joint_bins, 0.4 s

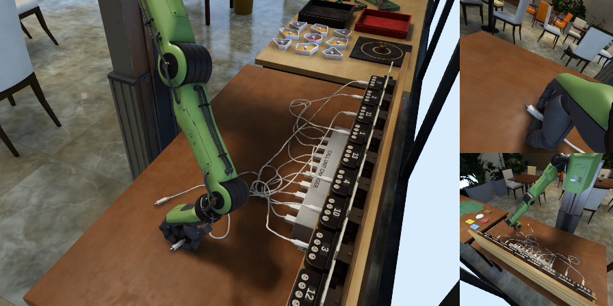R joints 35 25 11 -82 166, 332 -482 797, -1 -21 -98, -100 6 0, 11, tips 18 28 106, 18 65 108, 6 43 74, -10 40 66. Torso joints 872. Base. Camera 674 -884 1536, -35 67 -65, 89 46 1

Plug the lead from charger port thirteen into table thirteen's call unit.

128 128 128 128 128 5 128 130 128 129 123 128 128 128 128 128 128 128 128 128 128 128
